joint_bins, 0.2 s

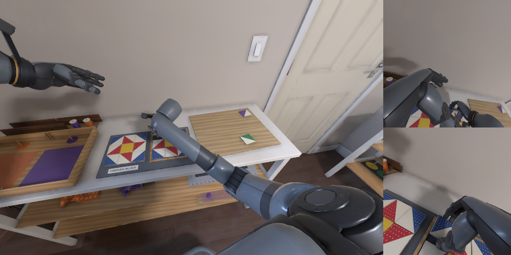R joints 32 14 -25 97 10 -82 55, 654 -74 49, 5 29 -96, 97 -22 -2, 46, tips 16 12 124, 26 74 125, 6 75 124, -13 42 58. L joints 52 45 -9 90 -102 78 -122, 608 78 338, -7 -81 -58, -99 -3 17, 96, tips 17 13 122, 29 -106 124, 6 -107 125, -18 -107 121. Torso joints 590. Camera 127 -33 530, 68 -29 -68, -39 -92 0

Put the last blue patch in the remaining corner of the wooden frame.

126 127 127 126 126 132 129 82 128 128 128 128 128 128 128 128 128 128 128 128 128 128 128 128 128 128 128 255 128 128 128 128 128 128 128 128 128 128 128 128 128
